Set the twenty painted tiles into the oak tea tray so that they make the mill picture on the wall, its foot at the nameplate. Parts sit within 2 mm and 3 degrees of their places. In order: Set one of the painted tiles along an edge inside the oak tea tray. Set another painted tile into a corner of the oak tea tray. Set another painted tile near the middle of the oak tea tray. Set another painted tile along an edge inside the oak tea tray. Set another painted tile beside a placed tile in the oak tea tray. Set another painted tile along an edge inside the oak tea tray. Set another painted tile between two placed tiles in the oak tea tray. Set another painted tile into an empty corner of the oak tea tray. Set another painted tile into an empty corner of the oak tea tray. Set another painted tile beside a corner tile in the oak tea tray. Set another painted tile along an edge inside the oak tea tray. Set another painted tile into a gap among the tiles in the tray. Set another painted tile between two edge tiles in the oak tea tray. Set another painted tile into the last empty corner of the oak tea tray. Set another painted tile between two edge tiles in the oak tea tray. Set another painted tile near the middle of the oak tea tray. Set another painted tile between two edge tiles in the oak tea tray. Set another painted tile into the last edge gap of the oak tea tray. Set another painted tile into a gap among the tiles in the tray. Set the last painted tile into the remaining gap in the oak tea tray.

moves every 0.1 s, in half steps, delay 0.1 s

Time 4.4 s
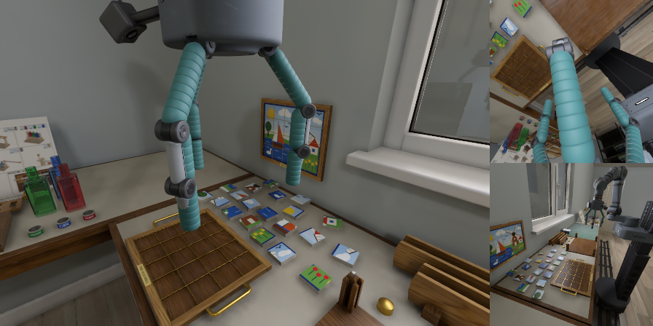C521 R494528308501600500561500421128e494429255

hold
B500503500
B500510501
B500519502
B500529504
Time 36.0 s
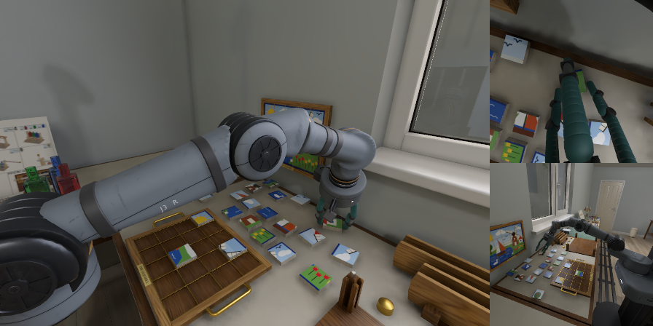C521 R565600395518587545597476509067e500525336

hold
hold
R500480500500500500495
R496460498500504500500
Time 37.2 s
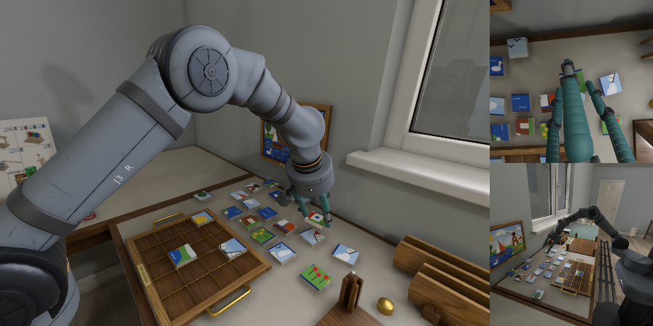C521 R548589384536588533591476466061e480497328

R431502457496548505500
R431504455496550505500
R425504451498554504500e451478499
R412502441497564502500e446484495
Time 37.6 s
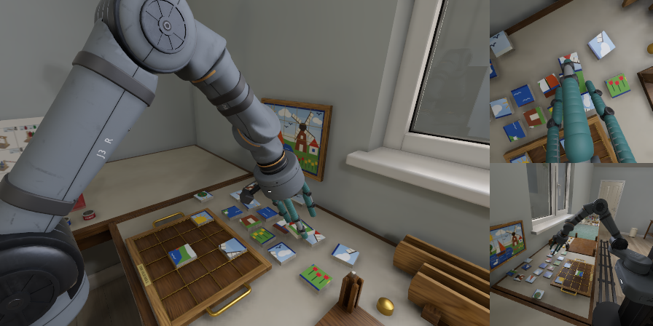C521 R535589376542589520577477440061e468487329

R398500430497574502500
R392502427498578504500
R386504426499580505500
R384504425499580505500
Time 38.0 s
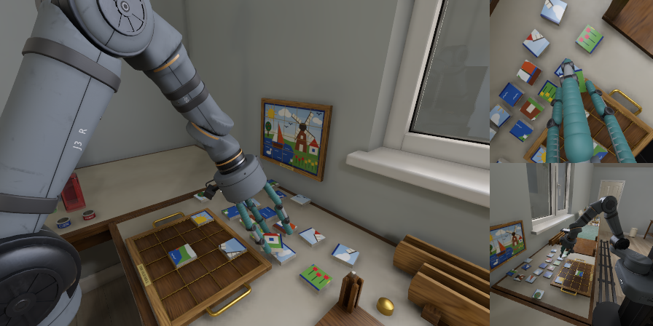C521 R512589361545589496534479408061e456483327

R385504427496578505500
R394508435496572505500
R409510445498562504500
R432510459499546503500
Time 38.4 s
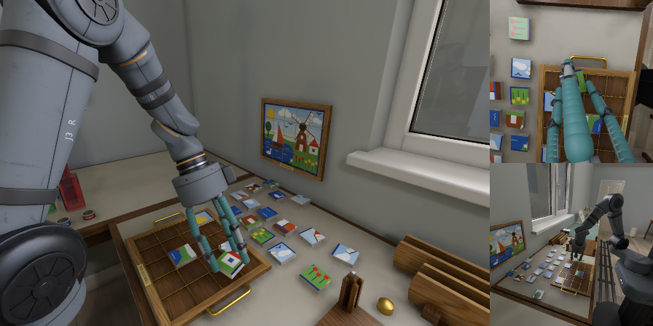C521 R488590346534590474481479404061e449480328

R454508474499530503500
R477508488499516503500
R492506498
hold
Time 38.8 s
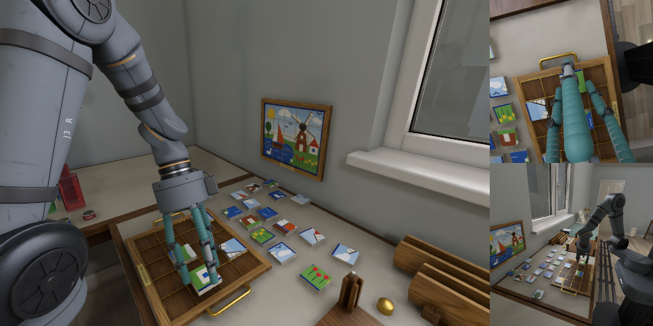C521 R478592340526591467459479411061e447480328

R500500500
hold
R500500500
R500504500
R500512500
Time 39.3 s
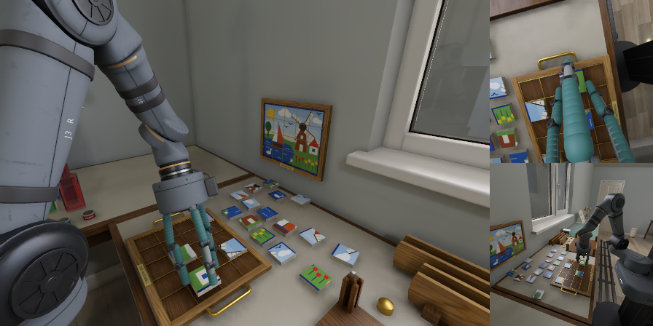C521 R477592340526591466458479412061e447480328

R500520500
R500520500
R500514500
R501508497
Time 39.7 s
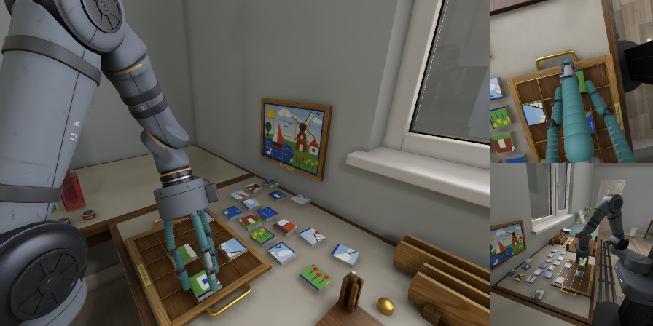C521 R477596340526591466458479412061e448482331

R502504496500500500510
R502502496500500500509
hold
hold
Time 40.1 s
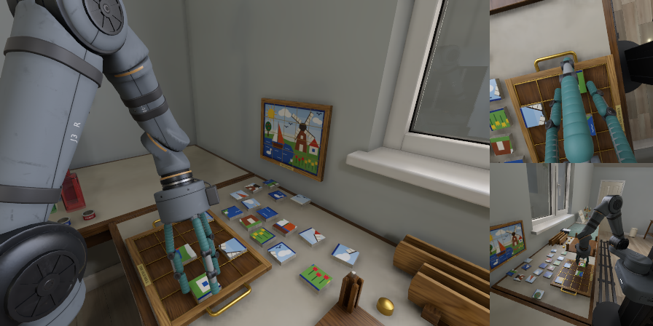C521 R478597339526591466459479411070e448482331

hold
hold
R501486502
R504472502500498500500
R520470507501490502500
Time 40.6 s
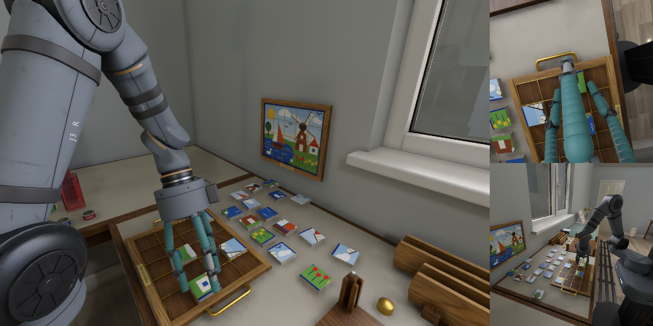C521 R478595339526591467459479411070e448482330

R541474511501478502500
R571482518502462503500
R595490527505446504500
R615496534506436506500
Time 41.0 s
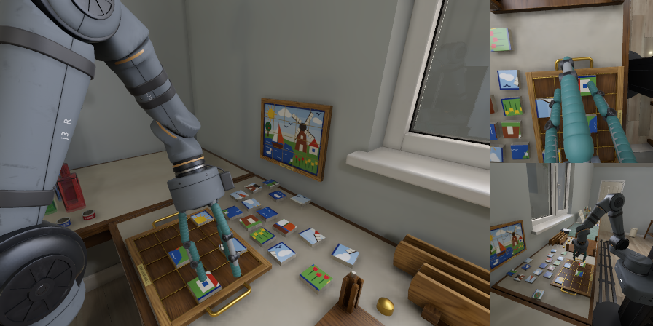C521 R489590343530592474479480404070e450480325

R629498538506428506500
R633500540506424506500
R627500541503426505500
R621500540503430505500
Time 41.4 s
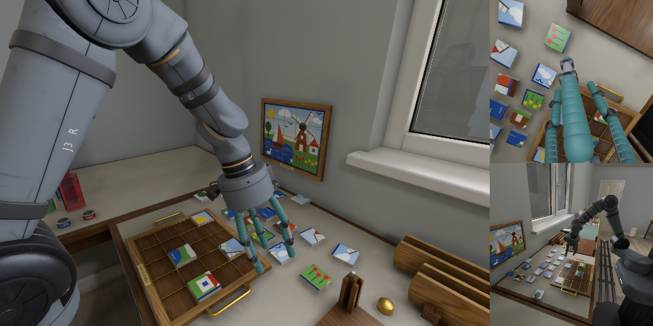C521 R516590350532594493531483407070e460482322

R613500538503434505500
R610502537502436503500
R611504539500434504500
R609508540499432505500
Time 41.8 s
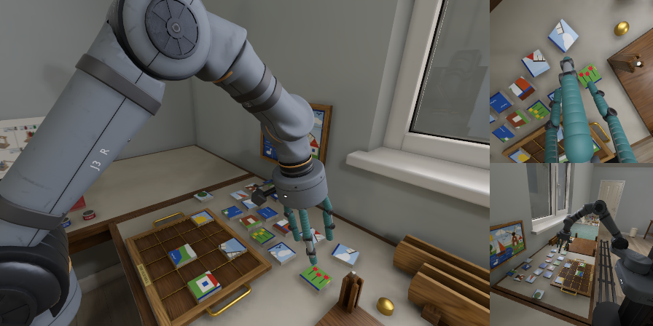C521 R537590357528596507568485428070e475490322

R607514539499434503500
R589518533499444503500
R565520524498458501500
R541520518499474498500
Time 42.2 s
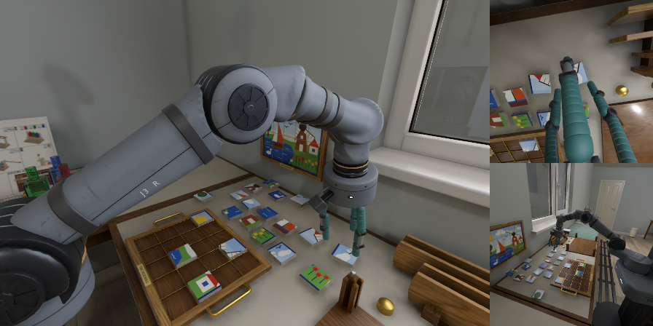C521 R560593365516597516595489471070e494508328

R519516509501488497500
R506510503
hold
hold
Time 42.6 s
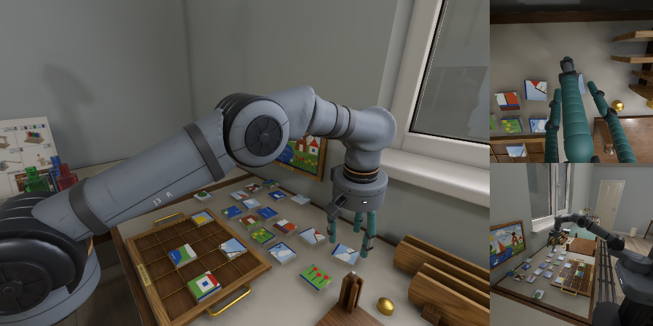C521 R564596366515597517597489479070e499517331

hold
R500502500
hold
hold
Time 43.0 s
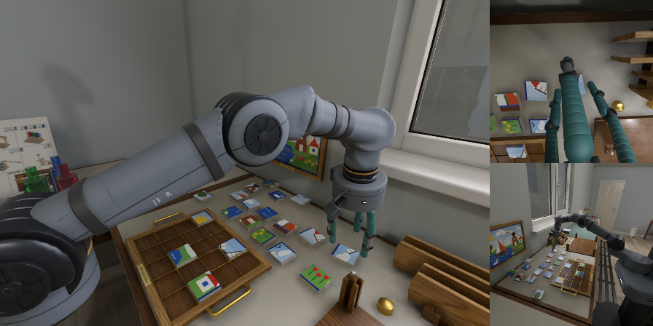C521 R564596366516597517597488479070e499517330

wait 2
R498506497500498500500
R495512496
R496518498
R497520499
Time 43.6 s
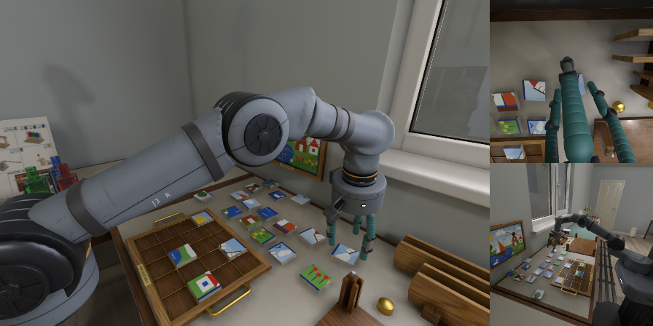C521 R564598366515597517597488480070e499517330

R497516499
R499512498500500500487
hold
R503502501
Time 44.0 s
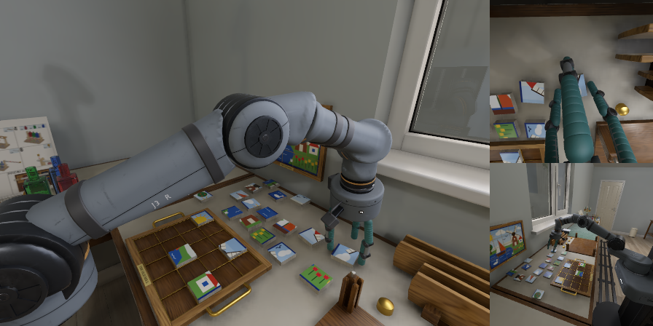C521 R563601365515597517597488480069e499517330

hold
hold
hold
R500500500500500500495
hold
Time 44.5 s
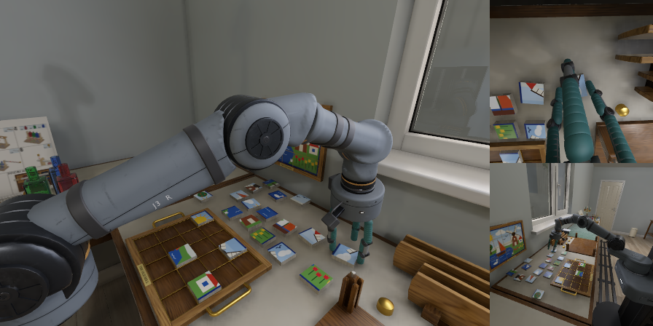C521 R564601366515597517597488480061e499518330

hold
hold
hold
R500498500
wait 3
R498478501
R496460500500502500500
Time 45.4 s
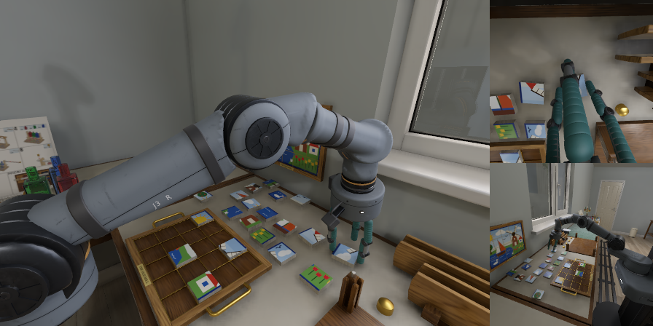C521 R563601366515597517597488480061e499518330

R483456503500510500500
R466464506500522500500
R442472509500538500500
R422480509502554499500
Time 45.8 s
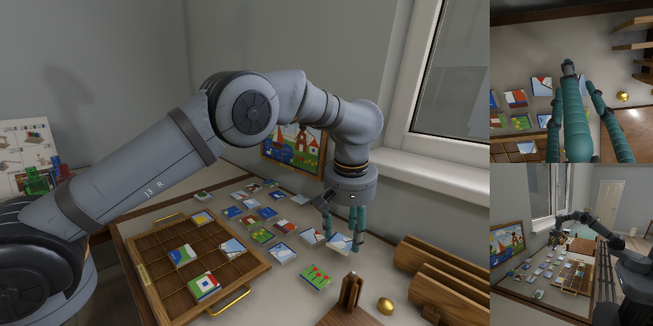C521 R559592366518597516594488468061e495510329

R404490510502566499500
R391496511500572500500
R383500511498576501500
R382502512498578501500e432466531
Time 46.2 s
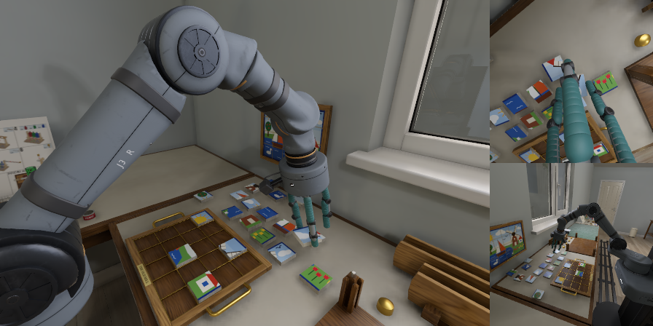C521 R538590369526596507568487428061e479494331

R382502512498578501500
R381502510498578501500
R377504512498578501500
R378506514496576500500
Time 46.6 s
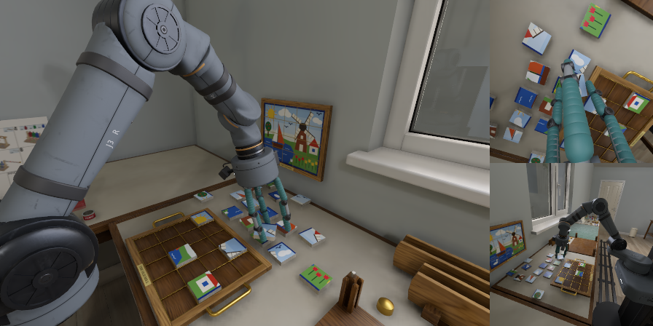C521 R512590372527596492518487403061e465487337

R387508513496572500500
R400510512497562499500
R425512507498548501500
R447512505498532501500
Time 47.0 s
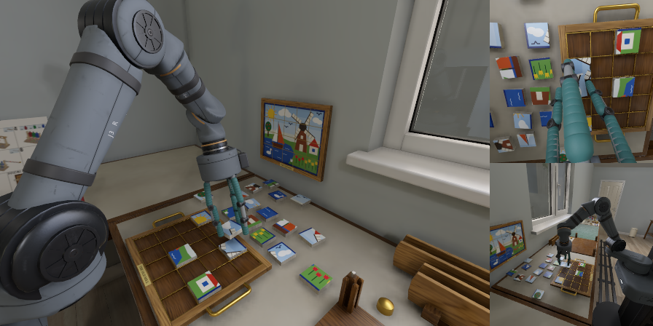C521 R490592375521595479470486406061e455486347

R474510504498518501500
R491510501
hold
hold
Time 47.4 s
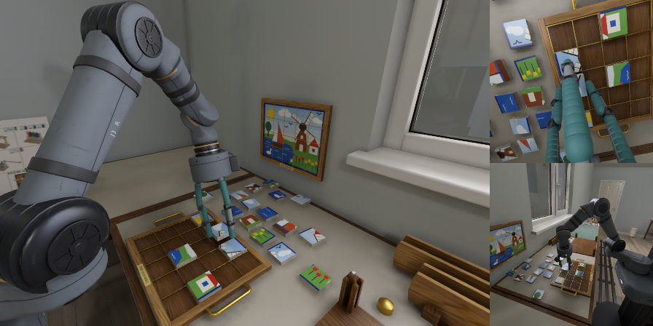C521 R485594376518595476460485410061e453487351

hold
R500510500
R500518500
R500520500
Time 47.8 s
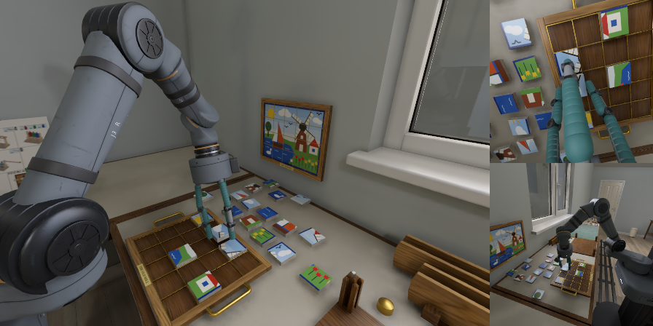C521 R485595376518595476460485410061e454488351

R500514500
R499508503
R498502504500502500510
R498500504500500500509
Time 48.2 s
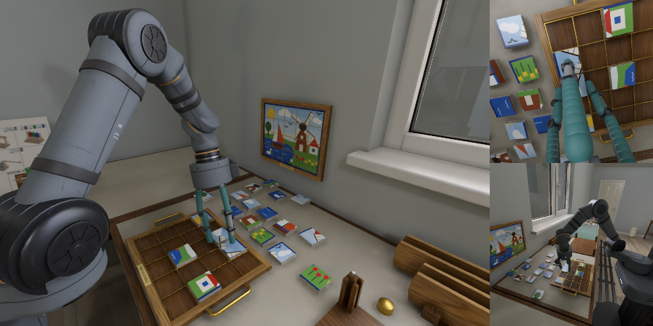C521 R485598376518595476460485410061e454489352

hold
R500500500500500500500
hold
hold
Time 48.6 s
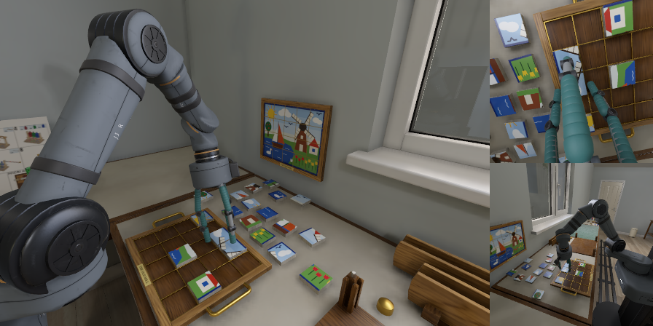C521 R484598376518595476460485410071e454489353

hold
hold
hold
R500486500
R502470503500498500500
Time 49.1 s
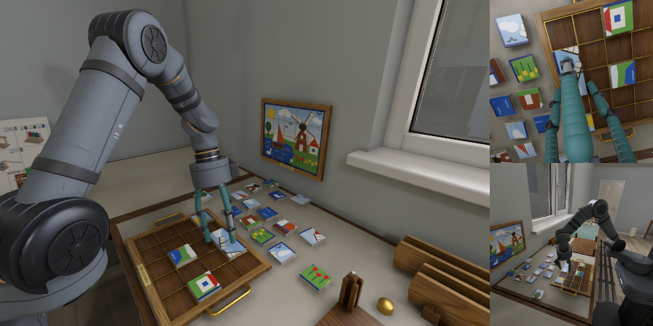C521 R484598376518595476459485410070e454489353

R508468518499490498500
R517474536495480496500
R530480563493466492500
R541486585492454491500
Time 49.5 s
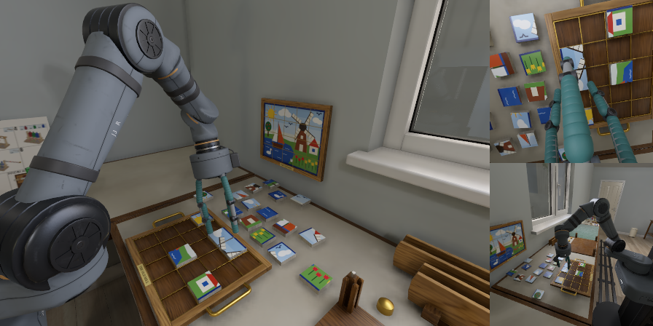C521 R486592380521595476466484407070e453488353

R549492603491444489500
R555496616491438485500
R556498622494434482500
R555498625496432481500
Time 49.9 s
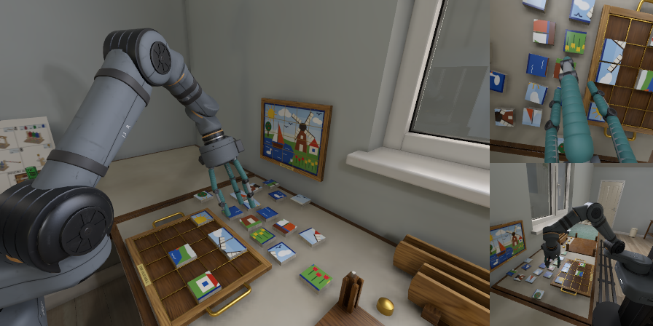C521 R497590401537591481502478402070e452494366

R554496623500432481500
R553498625502432480500
R553500622505434481500
R550504619506434483500
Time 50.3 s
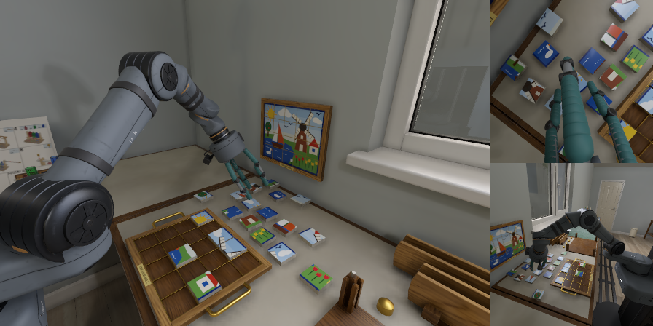C521 R508589427553585501546473415070e452502376

R546510610507438484500
R539514598508446486500
R529518573508458490500
R520518549508472493500
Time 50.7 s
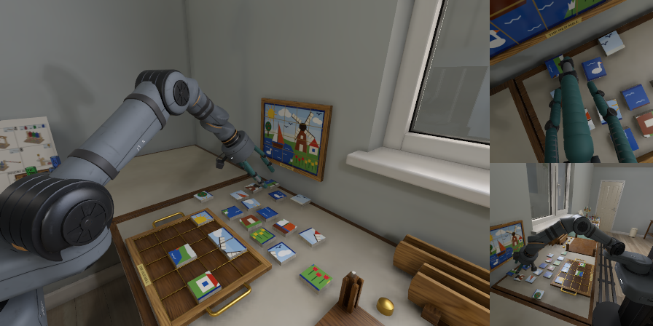C521 R518591451556578527574468441070e456510380

R511516526505486497500
R503514510503494498500
hold
hold
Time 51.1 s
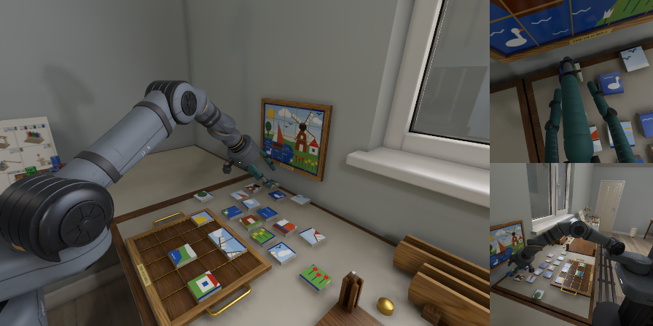C521 R521594457554576537580467451070e459514381

R500500500
hold
R501502502
R505508504500498500500
R509516507
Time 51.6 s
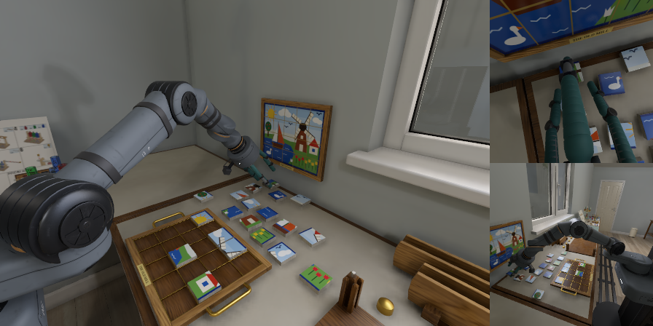C521 R521595457554575537581467451070e459514381

R512518509
R516514511
R515508510
R512502509500498500487
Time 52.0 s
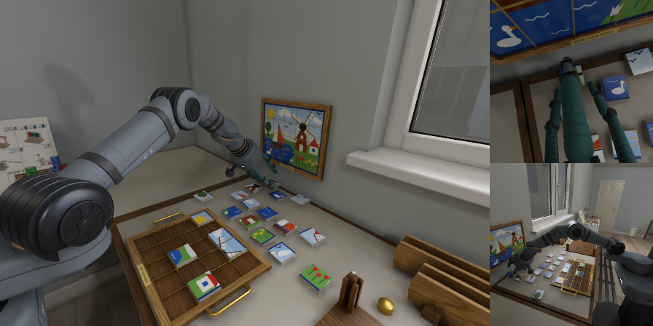C521 R523598459553576538581467452070e461518383

R508500505
R504500502
R502500503502500499500
hold
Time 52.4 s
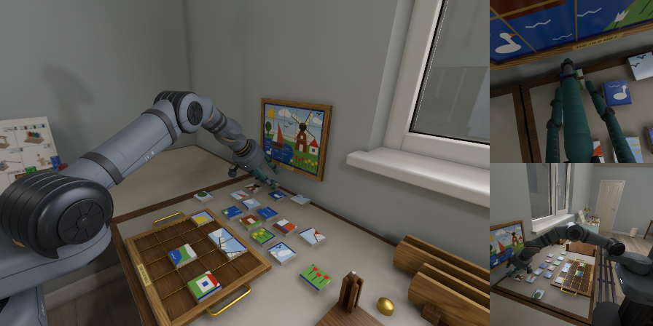C521 R525599460553576538581467452062e461520384

R500500500
hold
hold
hold
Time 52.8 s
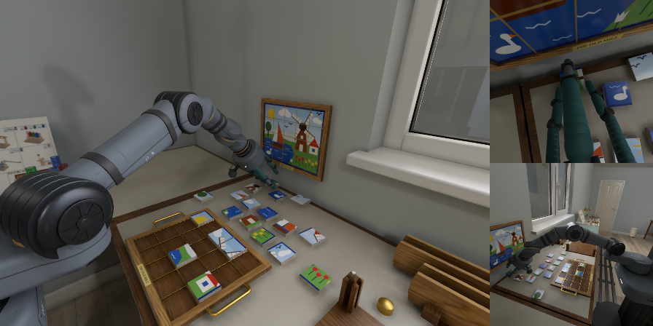C521 R525599461553575538581467452061e461520384

R495494496
R488488491
R478476483
R472470477
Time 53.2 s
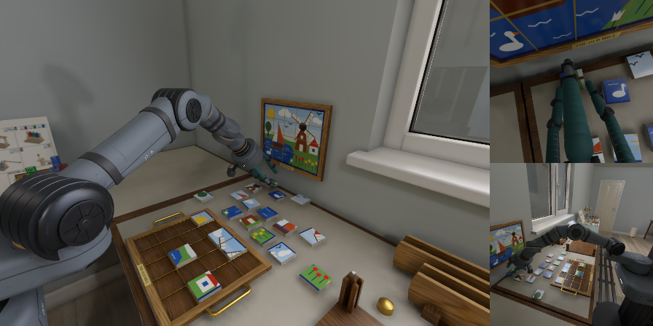C521 R524598460553575539581467452061e461518383

R468466473498492501500
R466468469498484501500
R472474468499474503500
R472484465498464504500
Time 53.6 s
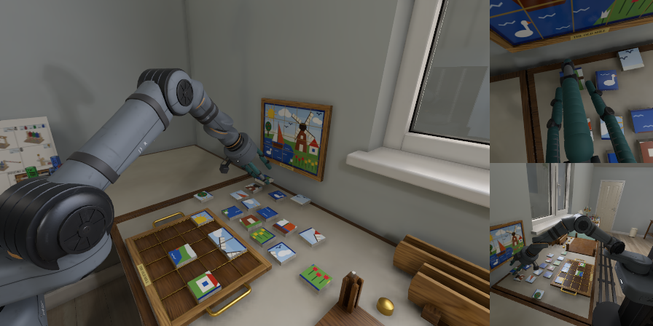C521 R516590454550575543585467459061e458508375

R452492447498456504500
R428496429498452501500
R429498428498458501500
R441502440498466501500e490446471
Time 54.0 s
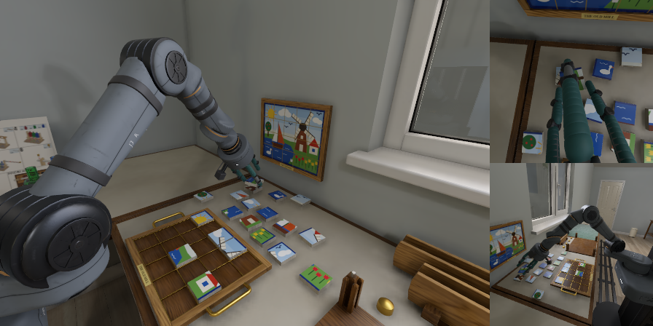C521 R505588442534576555594467488061e460497361

R444510452497470502500
R432508447497466502500
R422502427497458502500
R411504413497450502500
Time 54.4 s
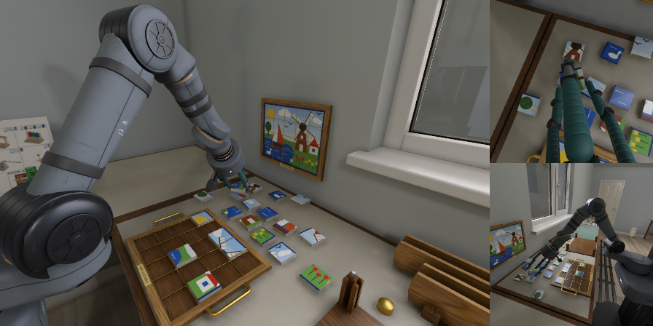C521 R492588430519577561594467512061e458488353

R407506413497448502500
R404506413497446502500
R405504410497446502500
R405504410497446502500
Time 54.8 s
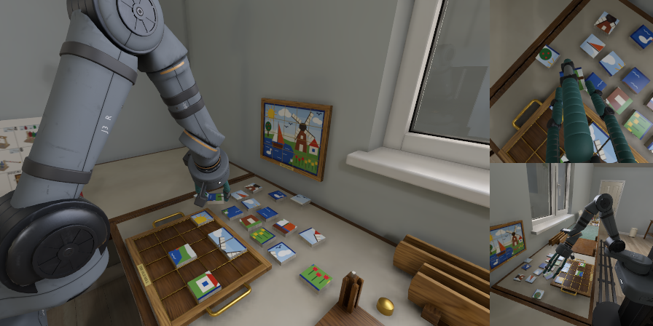C521 R473588411495578562583468546061e457482340

R406506412497446502500e499492452
R411508413496448500500e499498452
R419508418497452499500e498502457
R433510433498460501500e500504468
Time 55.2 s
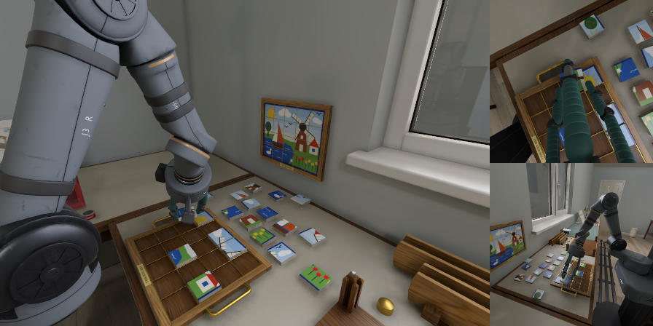C521 R453589392473580554559469574061e456480329

R452512454498472501500e500508481
R471512471498482501500e502508492
R487508487500490500500e503508498
R496506498e503506501
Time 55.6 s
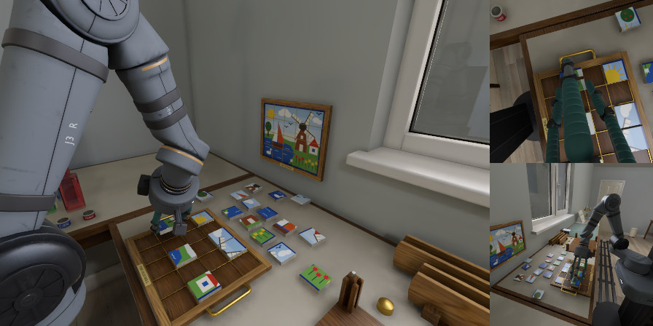C521 R445591384464580548546470584061e455480324

hold
hold
hold
R502510499
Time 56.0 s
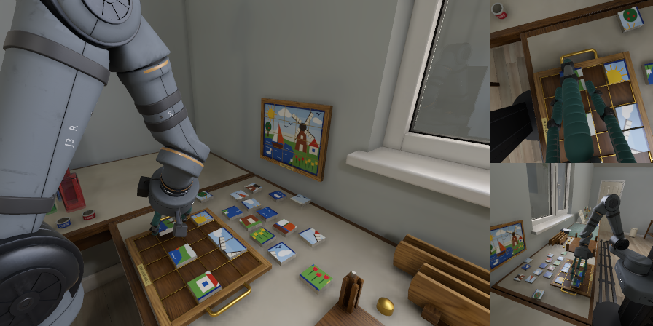C521 R444592383464580548544470584061e456481324

R502520499
R500520500e508516505
R500516500e503516498
R498508501e501508502
